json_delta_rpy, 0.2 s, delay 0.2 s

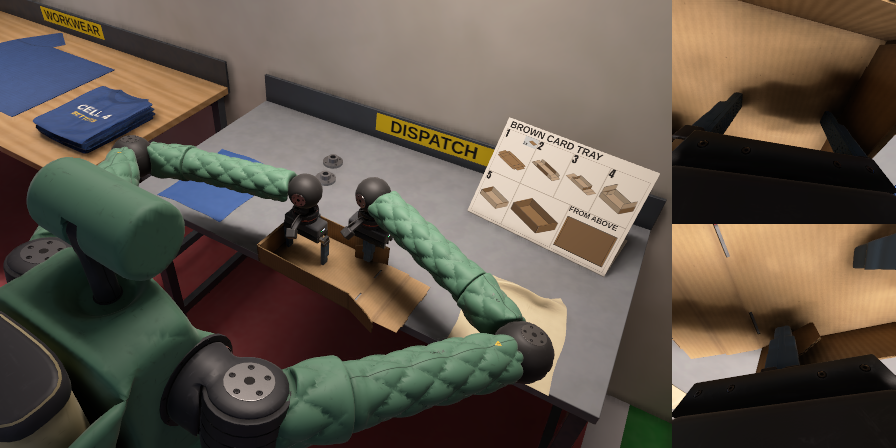R 715 -95 35, 0 0 -100, 2 100 0, 0. L 654 66 15, 0 0 -100, 4 100 0, 110. Base. Camera -215 -585 1054, 64 41 -65, 55 -83 2

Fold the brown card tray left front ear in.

{"right": {"position": {"x": -9.0, "y": -19.6, "z": 0.1}}}
